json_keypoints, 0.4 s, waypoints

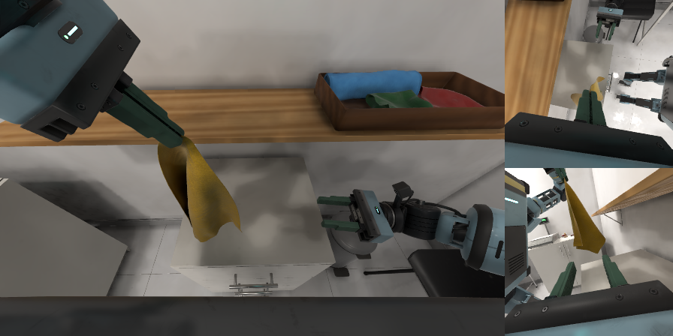R 373 -172 954, 8 100 2, 100 -8 -1, 49. L 354 101 1193, 21 -41 -89, -97 0 -23, 2. Base. Head 0 49. Camera 185 0 1324, 66 0 -75, 0 -100 0
{"right": {"points": [363.0, -291.2, 952.1, 338.0, -168.9, 954.4, 407.1, -174.4, 954.0]}, "left": {"points": [329.4, 150.5, 1300.0, 343.5, 101.4, 1190.9, 364.7, 101.4, 1195.8]}, "base": [0.0, 0.0, 0.000], "head": [0.002, 0.851]}

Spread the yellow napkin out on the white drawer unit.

{"right": {"points": [363.0, -291.3, 952.2, 338.1, -168.9, 954.4, 407.2, -174.5, 954.0]}, "left": {"points": [327.1, 115.8, 1286.9, 335.0, 65.0, 1177.9, 357.5, 64.8, 1182.0]}, "base": [-0.1, 0.0, 0.000], "head": [0.002, 0.849]}
